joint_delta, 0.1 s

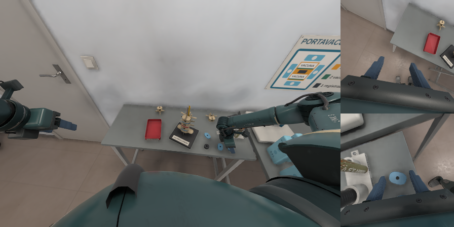R joints 70 62 -120 92 -116 72 164, 317 -468 27, -25 -43 -87, -88 47 1, 60. L joints 121 70 -117 129 79 -69 -129, 430 262 340, 43 -7 -90, -17 -99 -1, 66. Torso joints 477. Base. Camera 106 -23 646, 67 -20 -72, -29 -96 0

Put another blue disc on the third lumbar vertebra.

R490490492481500480501500 B500500500
